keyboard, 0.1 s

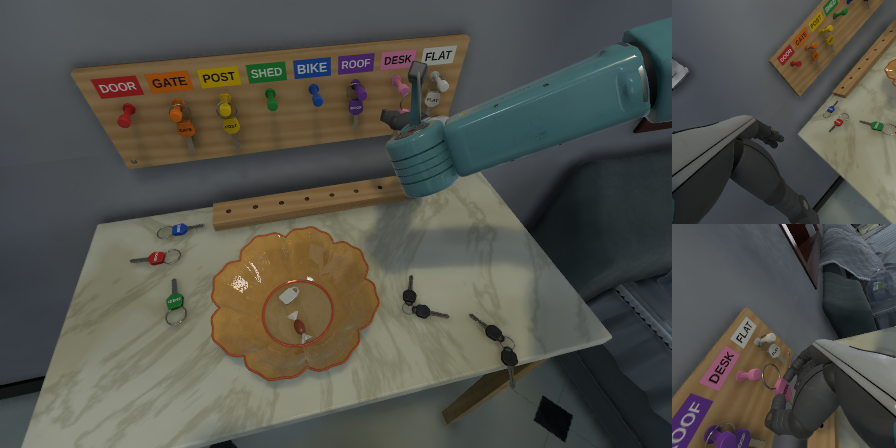R 111 296 503, -42 25 87, 88 33 33, 12, tips 17 27 106, 18 64 108, 6 44 68. L -466 263 178, 0 100 -1, 7 -1 -100, 96, tips 15 12 123, 21 -106 124, 4 -106 125. Base. Head -13 49. Camera 503, 0 75 66, 100 0 0

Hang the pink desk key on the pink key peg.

R> r1 w2 i1 q1 l1 x2
